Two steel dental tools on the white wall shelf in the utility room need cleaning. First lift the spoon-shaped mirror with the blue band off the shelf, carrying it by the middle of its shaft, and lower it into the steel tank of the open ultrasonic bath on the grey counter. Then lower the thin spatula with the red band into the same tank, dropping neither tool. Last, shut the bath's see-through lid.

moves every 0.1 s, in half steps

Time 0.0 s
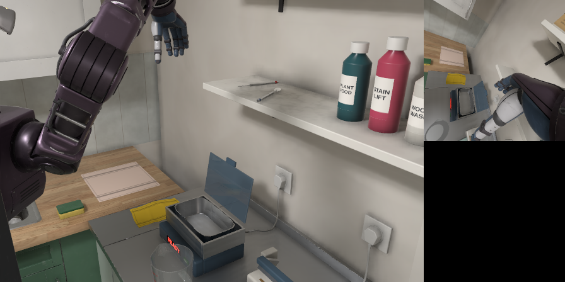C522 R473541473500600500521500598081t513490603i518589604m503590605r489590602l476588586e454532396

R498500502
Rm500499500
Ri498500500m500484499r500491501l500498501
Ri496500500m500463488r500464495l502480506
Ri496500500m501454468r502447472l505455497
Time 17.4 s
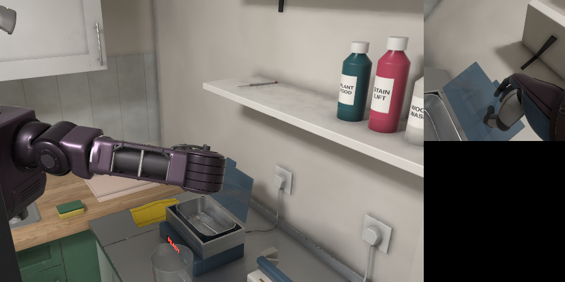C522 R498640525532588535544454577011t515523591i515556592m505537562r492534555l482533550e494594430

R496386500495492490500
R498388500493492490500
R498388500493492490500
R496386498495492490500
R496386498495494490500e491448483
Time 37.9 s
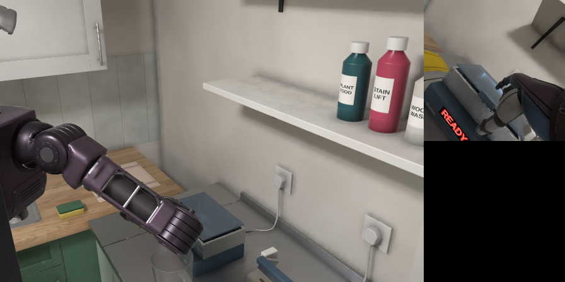C522 R469674509528591531561458567053t513495605i513585604m506537562r492534555l482533550e480628426

R479424491504500496500i500498502e467528460
R484434493504500496500e451544457
R488450493e450544463
R492466495i500499500e460534476
R496484498502502498500e479516489
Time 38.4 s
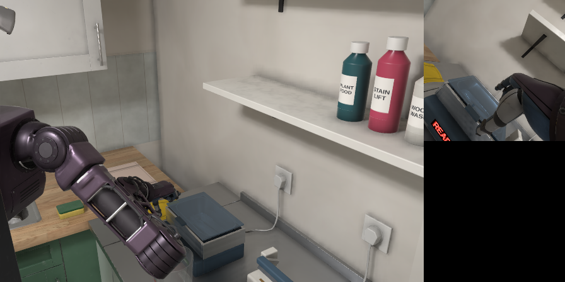C522 R466660507530590533560456567053t513495605i513584606m506537562r492534555l482533550e471636417

Re494506496
hold
hold
hold
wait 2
R496502504
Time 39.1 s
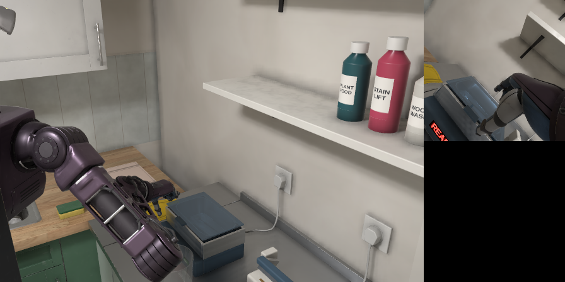C522 R466658507531589533560455566051t513495605i513580606m506537562r492534555l482533550e470637417

hold
hold
hold
hold
hold
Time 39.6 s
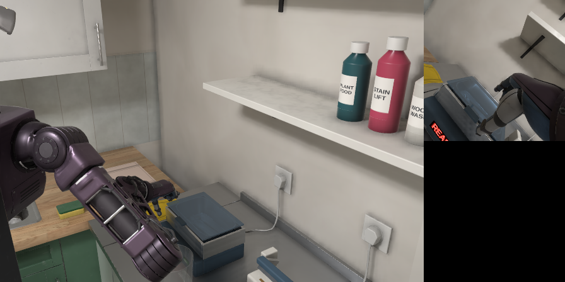C522 R465659507531589533560455566051t513495605i513580606m506537562r492534555l482533550e470638417

hold
hold
hold
hold
hold
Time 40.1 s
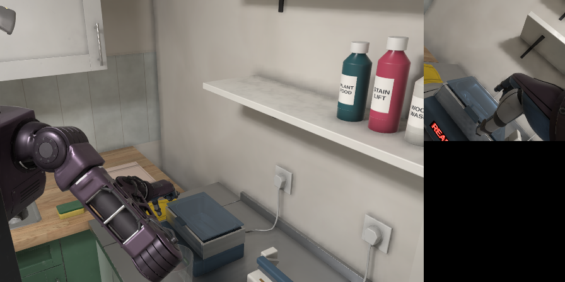C522 R465659507531589533560455566051t513495605i513580606m506537562r492534555l482533550e470638417

done
